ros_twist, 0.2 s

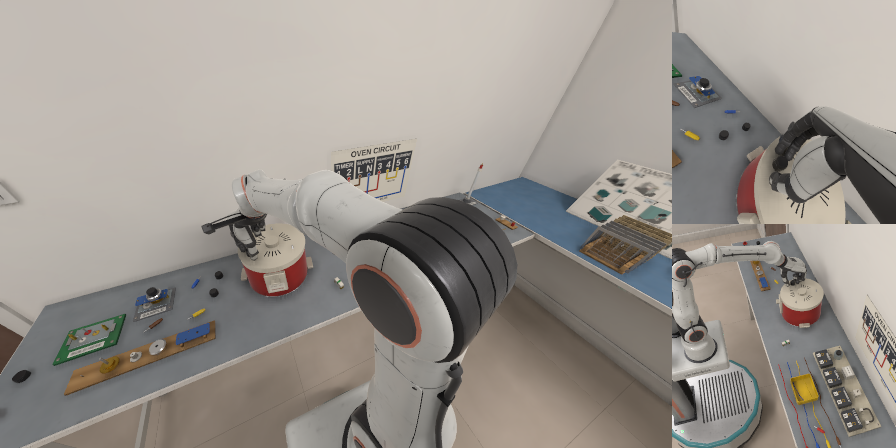R 605 182 176, -2 0 -100, 96 29 -2, 32, tips 21 39 177, 34 93 177, 9 93 177, -14 57 94, -30 55 85. Camera 21 124 682, 73 -30 -61, -38 -92 0

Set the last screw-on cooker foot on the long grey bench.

twist: {linear: {x: -0.003, y: 0.000, z: 0.001}, angular: {x: -0.02, y: 0.00, z: -0.80}}
gripper: {position: 0.032}
thumb: {thumb_x: 0.000, thumb_y: 0.000, thumb_z: 0.000}
index: {index_x: 0.000, index_y: 0.000, index_z: 0.000}
middle: {middle_x: 0.000, middle_y: 0.000, middle_z: 0.000}
ring: {ring_x: 0.000, ring_y: 0.000, ring_z: 0.000}
little: {little_x: 0.000, little_y: 0.000, little_z: 0.000}
